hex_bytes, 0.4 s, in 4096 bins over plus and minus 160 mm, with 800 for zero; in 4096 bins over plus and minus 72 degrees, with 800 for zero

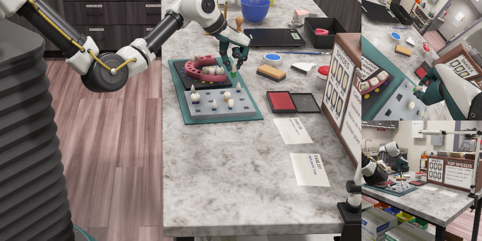R 163 588 1212, 6 100 -4, 96 -5 27, 4, tips 15 32 124, 16 57 125, 7 44 64, -10 41 57, -22 41 52. Base. Camera 706, 1 54 84, 100 -1 0

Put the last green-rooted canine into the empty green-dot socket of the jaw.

C6F61A7A97DE81F4D6FFF8008008008008008008008008008028127F4800800800800800800
